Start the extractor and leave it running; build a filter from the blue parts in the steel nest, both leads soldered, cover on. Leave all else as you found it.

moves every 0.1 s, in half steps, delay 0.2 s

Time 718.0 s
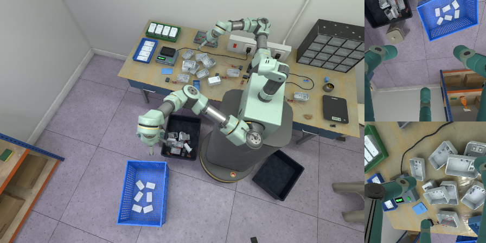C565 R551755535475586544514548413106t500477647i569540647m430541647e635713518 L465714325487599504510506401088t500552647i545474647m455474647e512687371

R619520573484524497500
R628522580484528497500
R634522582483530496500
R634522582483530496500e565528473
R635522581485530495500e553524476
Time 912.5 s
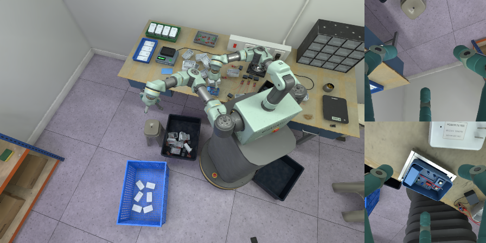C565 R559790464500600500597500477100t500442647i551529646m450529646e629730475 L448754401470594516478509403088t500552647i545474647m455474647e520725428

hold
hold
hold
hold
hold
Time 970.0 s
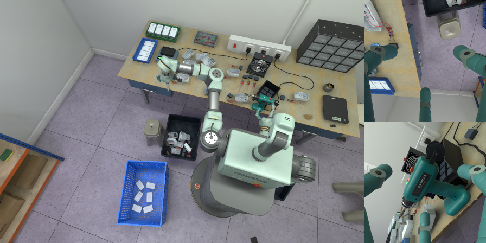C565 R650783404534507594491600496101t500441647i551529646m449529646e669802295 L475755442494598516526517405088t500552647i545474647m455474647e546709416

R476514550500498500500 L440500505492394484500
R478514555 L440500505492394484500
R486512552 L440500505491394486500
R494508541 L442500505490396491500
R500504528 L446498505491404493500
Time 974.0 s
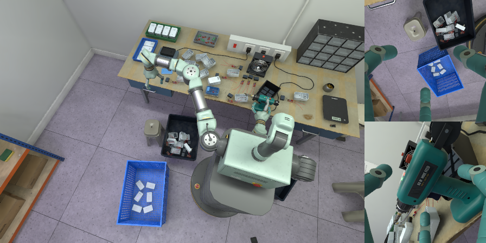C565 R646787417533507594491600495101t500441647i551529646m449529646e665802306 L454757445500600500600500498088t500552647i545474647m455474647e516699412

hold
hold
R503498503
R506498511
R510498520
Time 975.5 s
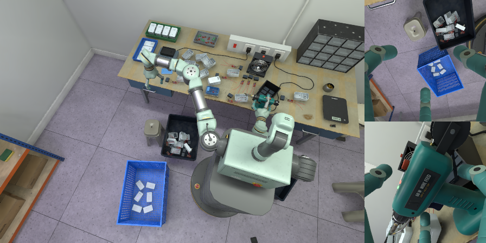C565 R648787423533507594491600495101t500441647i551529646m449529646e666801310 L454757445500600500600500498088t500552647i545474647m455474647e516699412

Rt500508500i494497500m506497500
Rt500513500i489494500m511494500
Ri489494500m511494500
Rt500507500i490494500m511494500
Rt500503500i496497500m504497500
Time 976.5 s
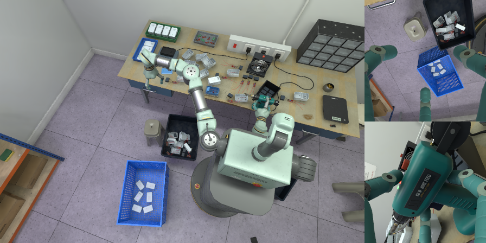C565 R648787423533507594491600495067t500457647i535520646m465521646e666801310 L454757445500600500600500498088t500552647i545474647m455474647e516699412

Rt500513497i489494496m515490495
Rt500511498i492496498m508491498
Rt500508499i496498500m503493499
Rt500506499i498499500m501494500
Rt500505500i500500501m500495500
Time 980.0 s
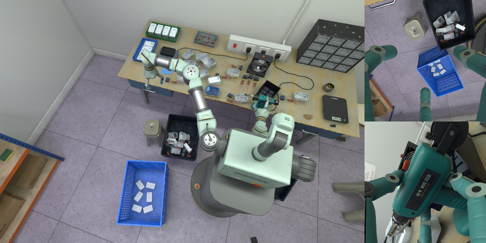C565 R648787423533507594492600495058t500459648i526515649m465521646e666801310 L454757445500600500600500498088t500552647i545474647m455474647e516699412

hold
hold
hold
hold
R501494497
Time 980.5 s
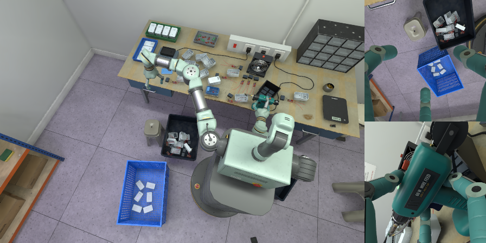C565 R648787423533507594492600495058t500459648i526515649m465520646e666801310 L454757445500600500600500498088t500552647i545474647m455474647e516699412

R501492497
R501486497
R501478497
R501464497
R499450498502498499500
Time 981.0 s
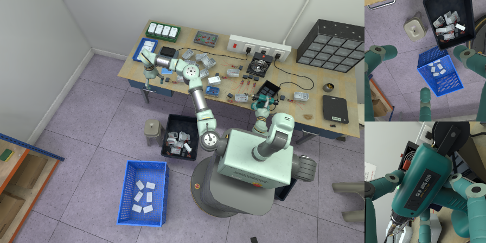C565 R648786423533507594491600495058t500459648i525516648m465519646e666801310 L454757445500600500600500498088t500552647i545474647m455474647e516699412

R499430498501498497500
R497414499500496494500
R497396499499496492500
R496384500496494491500
R496372500498492488500
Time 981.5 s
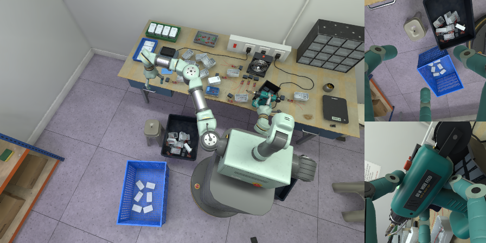C565 R647775423532507595493600495057t500460648i524517648m465519646e666800314 L454757445500600500600500498088t500552647i545474647m455474647e516699412

R492366501497492486500
R488366502496490484500
R481370505497488482500
R474378510496486478500
R466386513496482474500
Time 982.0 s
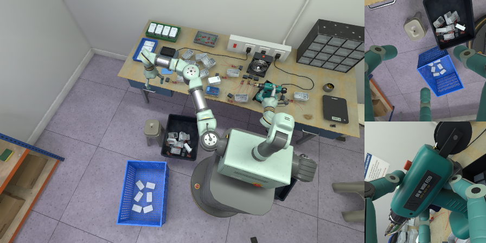C565 R645748424527507596503600492057t500460648i523517648m464519646e664793332 L454757445500600500600500498088t500552647i545474647m455474647e516699412

R455398517494480468500
R448408520495478463500
R439422525496476461500
R433434527497474458500
R428446529499474458500
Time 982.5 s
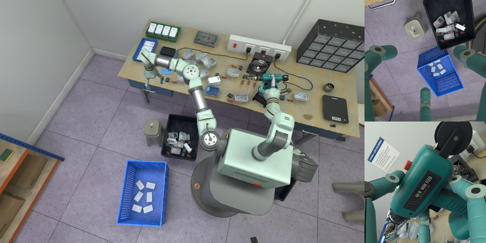C565 R636729428515506599526596490057t500460648i523517648m464518646e663781350 L454757445500600500600500498088t500552647i545474647m455474647e517699412

R424456531501474457500
R420468532503474456500
R419480535505474456500
R417488535505474457500
R417492535505474457500
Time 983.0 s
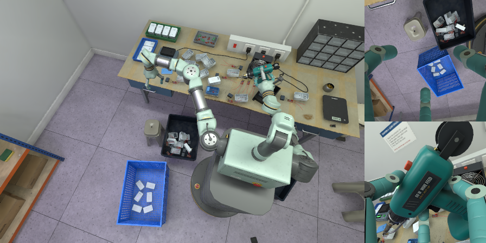C565 R620721435499504600554584497056t500459648i522518648m464518646e667768360 L454757445500600500600500498088t500552647i545474647m455474647e517699412

R416494534507474457500
R415496534507472457500
R415498536507472457500e521410539
R415500536507474457500e520396542
R417508535508474459500e517386540
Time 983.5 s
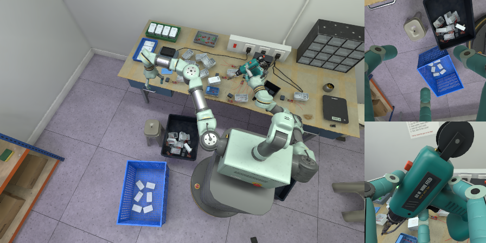C565 R604721442484503599574567510056t500459648i521518648m464517646e669759366 L454757445500600500600500498088t500552647i545474647m455474647e517699412

R419520535509476460500e510386537
R421534534509476462500e495404532
R423550533510478464500e483418528
R427566532511478466500e470450522
R433578527510482470500e462466519
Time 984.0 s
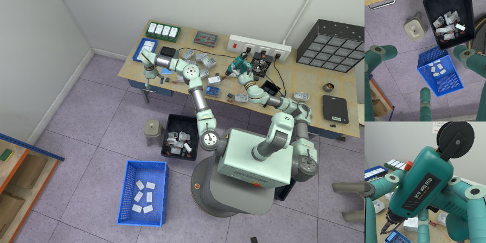C565 R585726451467505594587541528056t500459648i520518648m463517646e670736374 L454757445500600500600500498088t500552647i545474647m455474647e517699412

R445586523510484475500e460494513
R453590518507486480500e460514508
R466590513505490485500
R477586507505492490500
R485574501
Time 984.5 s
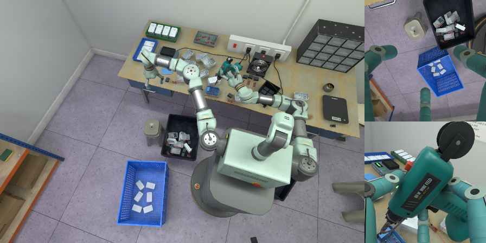C565 R573743457458506591589524539056t500459648i520518648m463516646e664734377 L454757445500600500600500498088t500552647i545474647m455474647e517699412

R493564498
R499548496
R500536496
R500522496499500498500
R501512497
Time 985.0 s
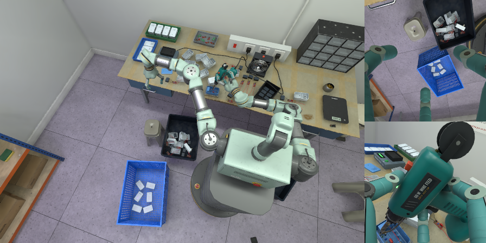C565 R571756457457506590588522541056t500459648i520518647m463516646e661742376 L454757445500600500600500498088t500552647i545474647m455474647e517699412

hold
hold
hold
hold
hold
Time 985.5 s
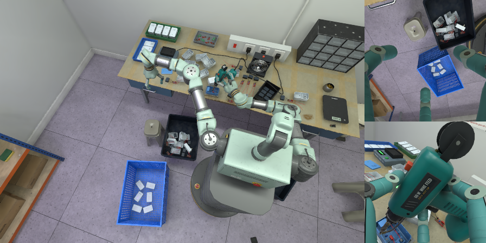C565 R571759457457507590589521541056t500459648i520518647m463516646e660744375 L454757445500600500600500498088t500552647i545474647m455474647e517699412

hold
R502492495
hold
hold
hold
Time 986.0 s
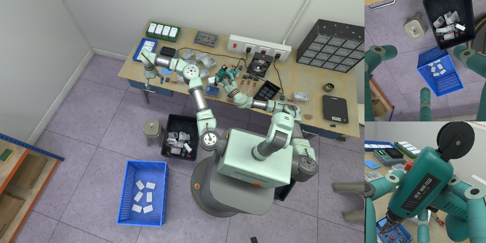C565 R571759457457507590589521541056t500459648i520518647m463516646e660744375 L454757445500600500600500498088t500552647i545474647m455474647e517699412

hold
hold
hold
hold
hold
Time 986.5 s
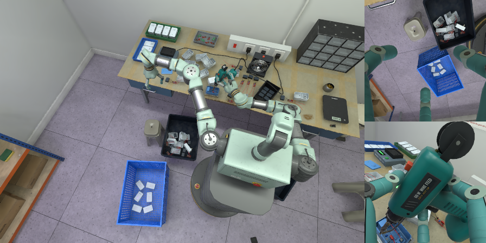C565 R571758457457507590589521541056t500459648i520518647m463516646e661743375 L454757445500600500600500498088t500552647i545474647m455474647e517699412

hold
hold
hold
hold
hold
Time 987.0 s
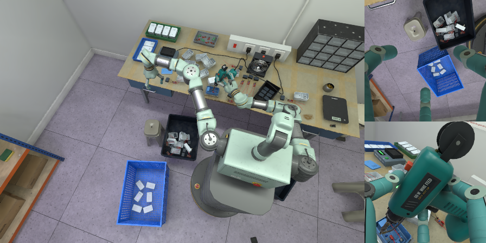C565 R572758457457507590589521541056t500459648i520518647m463516646e661743375 L454757445500600500600500498088t500552647i545474647m455474647e517699412

hold
hold
hold
hold
hold
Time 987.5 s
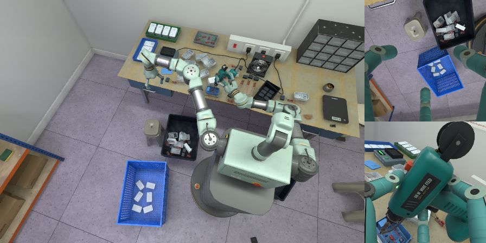C565 R572758457457507590589521541056t500459648i520518647m463516646e661743375 L454757445500600500600500498088t500552647i545474647m455474647e517699412

hold
hold
hold
hold
hold
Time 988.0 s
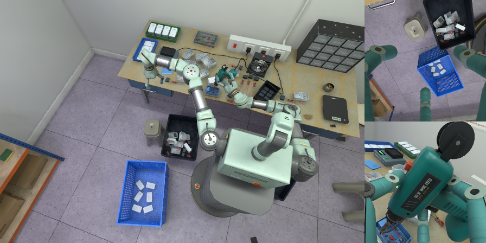C565 R572758457457507590589521541056t500459648i520518647m463516646e661743375 L454757445500600500600500498088t500552647i545474647m455474647e517699412

hold
hold
hold
hold
hold
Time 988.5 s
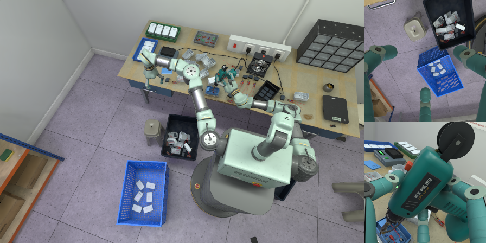C565 R572758457457507590589521541056t500459648i520518647m463516646e661743375 L454757445500600500600500498088t500552647i545474647m455474647e517699412

hold
hold
hold
hold
hold
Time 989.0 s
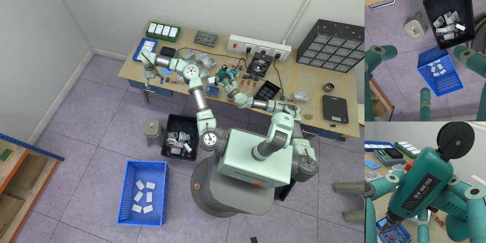C565 R572758457457507590589521541056t500459648i520518647m463516646e661743375 L454757445500600500600500498088t500552647i545474647m455474647e517699412

hold
R506500498503500497500
R511504500506498493500
R519514506509498490500
R527520509512496487500
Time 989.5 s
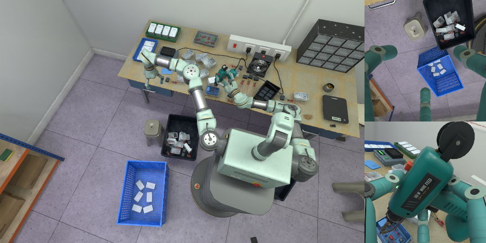C565 R572759457457506590589520541056t500459648i520518647m463516646e661744375 L454757445500600500600500498088t500552647i545474647m455474647e517699412

R527526509512496487500
R524526506510496488500
R515524501
R507522497
R504520494
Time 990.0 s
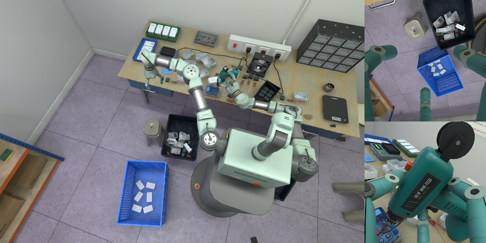C565 R576764459455504589589510544056t500459648i520518647m463516646e663746374 L454757445500600500600500498088t500552647i545474647m455474647e517699412

R502514495502500499500
R500508496
hold
R500498496
hold
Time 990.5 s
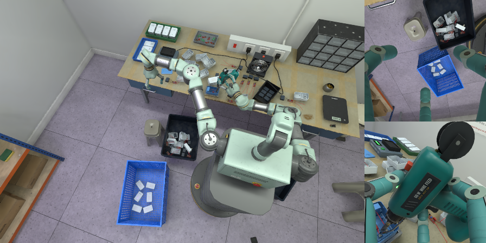C565 R577768459455503589589509544056t500459648i520518647m463516646e663748373 L454757445500600500600500498088t500552647i545474647m455474647e517699412

hold
hold
hold
hold
hold
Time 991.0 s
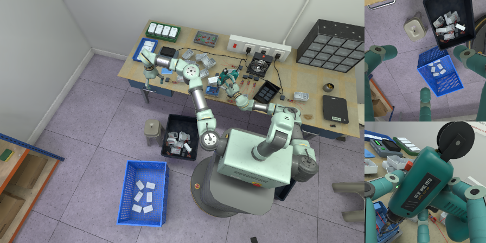C565 R577768459455503589589509544056t500459648i520518647m463516646e663748373 L454757445500600500600500498088t500552647i545474647m455474647e517699412

hold
hold
hold
hold
hold
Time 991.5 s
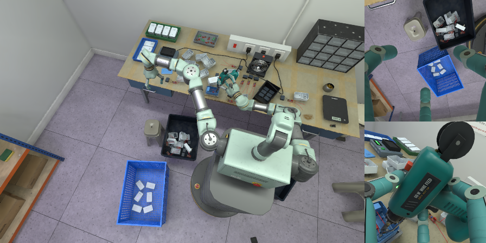C565 R577768459455503589589509544056t500459648i520518647m463516646e663748373 L454757445500600500600500498088t500552647i545474647m455474647e517699412

hold
hold
hold
hold
hold
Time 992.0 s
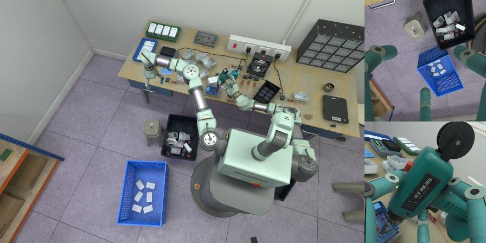C565 R577768459455503589589509544056t500459648i520518647m463516646e663748373 L454757445500600500600500498088t500552647i545474647m455474647e517699412

hold
hold
hold
hold
hold
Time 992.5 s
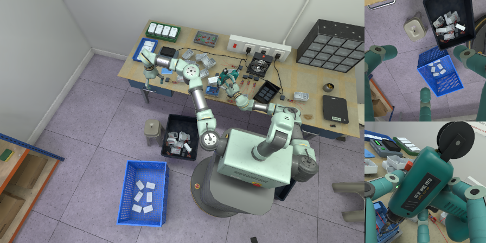C565 R577768459455503589589509544056t500459648i520518647m463516646e663748373 L454757445500600500600500498088t500552647i545474647m455474647e517699412

hold
hold
hold
hold
hold
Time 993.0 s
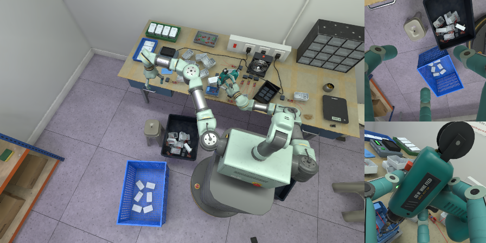C565 R577768459455503589589509544056t500459648i520518647m463516646e663748373 L454757445500600500600500498088t500552647i545474647m455474647e517699412

hold
hold
hold
hold
hold
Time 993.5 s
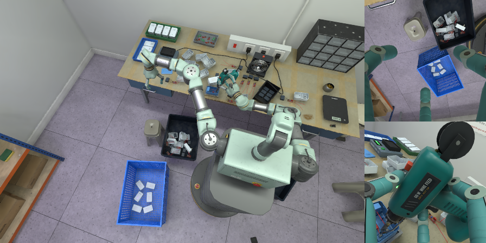C565 R577768459455503589589509544056t500459648i520518647m463516646e663748373 L454757445500600500600500498088t500552647i545474647m455474647e517699412

hold
hold
R501496497
R501498497
R501502497
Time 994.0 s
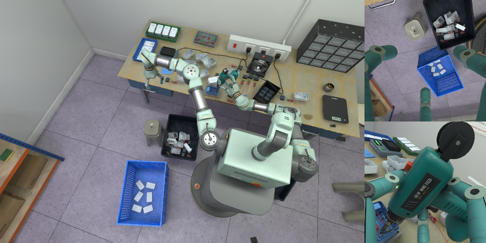C565 R577768459455503589589509544056t500459648i520518647m463516646e663748373 L454757445500600500600500498088t500552647i545474647m455474647e517699412

R501504497
R503504497
R502502495
R502500495
R500500496
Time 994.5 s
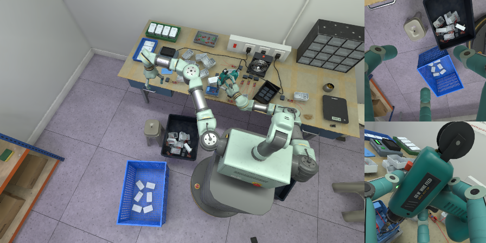C565 R577769459455503589589509544056t500459648i520518647m463516646e663749373 L454757445500600500600500498088t500552647i545474647m455474647e517699412

hold
hold
hold
hold
hold
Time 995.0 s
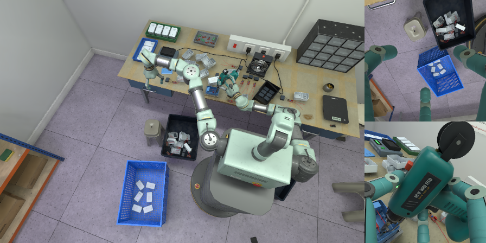C565 R577769459455503589589509544056t500459648i520518648m463516646e663750372 L454757445500600500600500498088t500552647i545474647m455474647e517699412

hold
hold
hold
hold
hold
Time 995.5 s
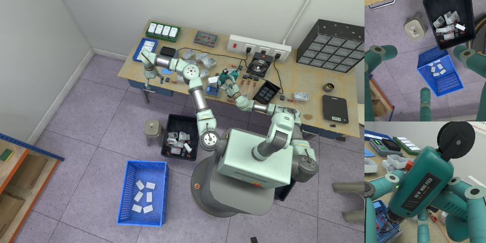C565 R577769459455503589589510544056t500459648i520518648m463516646e663750372 L454757445500600500600500498088t500552647i545474647m455474647e517699412

hold
hold
hold
hold
hold
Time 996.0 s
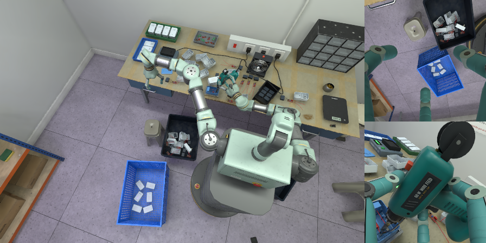C565 R577769459455503589589510544056t500459648i520518648m463516646e663750372 L454757445500600500600500498088t500552647i545474647m455474647e517699412

hold
hold
hold
hold
hold
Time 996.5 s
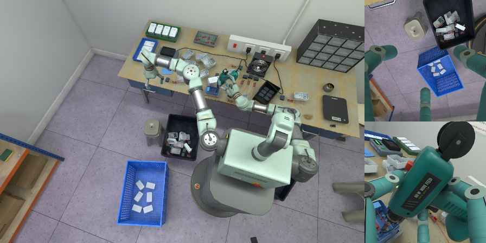C565 R577769459455503589589510544056t500459648i520518648m463516646e663750372 L454757445500600500600500498088t500552647i545474647m455474647e517699412

hold
hold
hold
hold
hold
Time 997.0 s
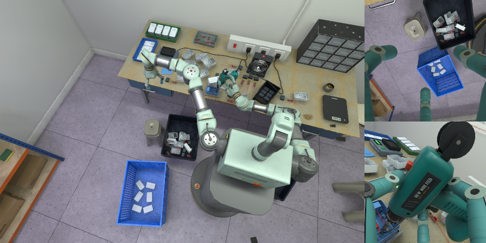C565 R577769459455503589589510544056t500459648i520518648m463516646e663750372 L454757445500600500600500498088t500552647i545474647m455474647e517699412

hold
hold
hold
hold
hold
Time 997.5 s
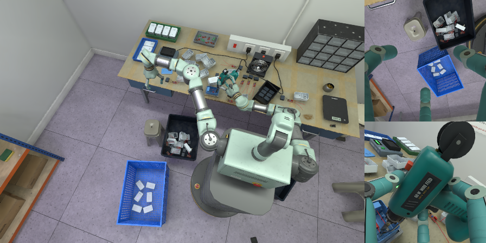C565 R577769459455503589589510544056t500459648i520518648m463516646e663750372 L454757445500600500600500498088t500552647i545474647m455474647e517699412

hold
hold
hold
hold
hold
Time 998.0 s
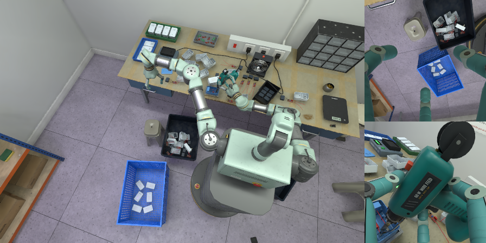C565 R577769459455503589589510544056t500459648i520518648m463516646e663750372 L454757445500600500600500498088t500552647i545474647m455474647e517699412

hold
hold
hold
hold
hold
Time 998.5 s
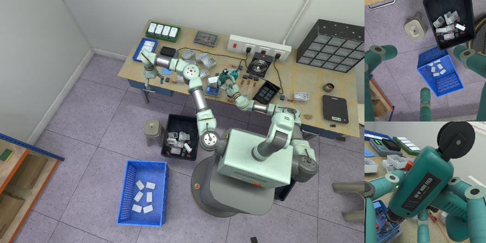C565 R577769459455503589589510544056t500459648i520518648m463516646e663750372 L454757445500600500600500498088t500552647i545474647m455474647e517699412

hold
hold
hold
hold
hold
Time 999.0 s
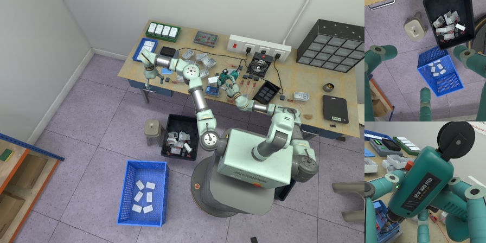C565 R577769459455503589589510544056t500459648i520518648m463516646e663750372 L454757445500600500600500498088t500552647i545474647m455474647e517699412

hold
hold
hold
hold
hold
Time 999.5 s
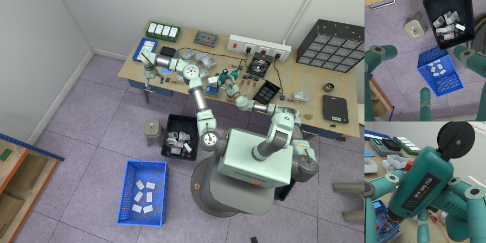C565 R577769459455503589589510544056t500459648i520518648m463516646e663750372 L454757445500600500600500498088t500552647i545474647m455474647e517699412

hold
hold
hold
hold
hold
